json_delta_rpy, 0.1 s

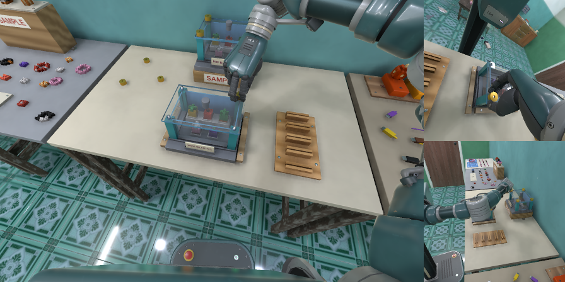R 497 -70 119, -1 1 -100, -83 56 1, 18, tips 14 28 124, 25 58 125, 7 65 125, -10 43 56, -22 42 51. Base. Head 2 57. Camera 122 -2 454, 55 2 -84, 4 -100 0

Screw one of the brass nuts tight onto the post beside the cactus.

{"arm": {"grip": 0.29, "thumb": {"thumb_x": 0.9, "thumb_y": -4.1, "thumb_z": 0.1}, "index": {"index_x": 0.1, "index_y": 6.8, "index_z": 0.8}, "middle": {"middle_x": 0.0, "middle_y": 3.3, "middle_z": 0.8}, "ring": {"ring_x": 0.2, "ring_y": -0.5, "ring_z": 1.5}, "little": {"little_x": -0.4, "little_y": -1.0, "little_z": 1.0}}}
